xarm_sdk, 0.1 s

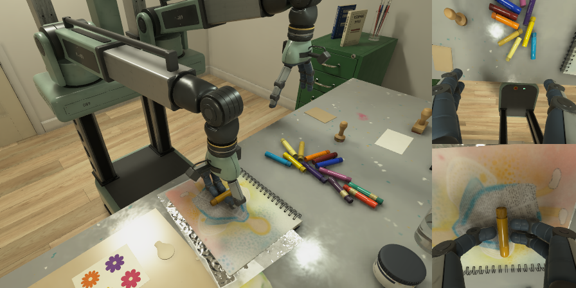R 700 -101 771, 0 0 -100, -100 7 0, 19, tips 0 -19 129, 12 17 131, -12 16 130. L 637 208 911, 0 0 -100, 0 -100 0, 126, tips 0 75 145, 12 -74 147, -12 -74 147. Camera 1019 -376 1253, -62 50 -61, 65 76 -3
right.set_servo_cartesian([700.3, -100.8, 770.7, -180.0, -0.1, -94.0])
right.set_gripper_position(127)
right.move_thumb(0.0, -19.5, 128.7)
right.move_index(11.5, 16.6, 130.6)
right.move_middle(-11.5, 16.3, 130.5)
left.set_servo_cartesian([637.0, 207.6, 910.8, -180.0, 0.0, 0.0])
left.set_gripper_position(850)
left.move_thumb(0.0, 75.2, 145.4)
left.move_index(11.5, -74.1, 146.5)
left.move_middle(-11.5, -74.1, 146.5)

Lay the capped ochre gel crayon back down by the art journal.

right.set_servo_cartesian([700.3, -100.9, 770.8, -179.9, -0.1, -94.0])
right.set_gripper_position(155)
right.move_thumb(0.0, -21.7, 128.8)
right.move_index(11.5, 19.6, 130.6)
right.move_middle(-11.5, 19.2, 130.4)
left.set_servo_cartesian([637.0, 207.4, 910.8, -180.0, 0.0, 0.0])
